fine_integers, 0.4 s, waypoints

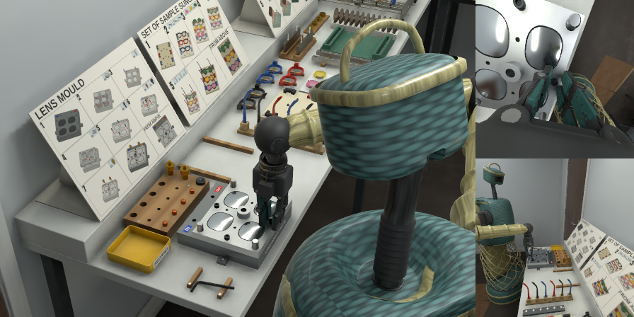R 616 -146 75, 0 0 -100, -80 -60 0, 20. Base. Camera -404 477 1115, 72 -37 -59, -47 -88 -1
61575,-14580,7463,28049,-14104,-46,1998,0,0,0

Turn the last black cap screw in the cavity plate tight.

61597,-14582,7491,31355,-1643,-54,1945,3,5,0
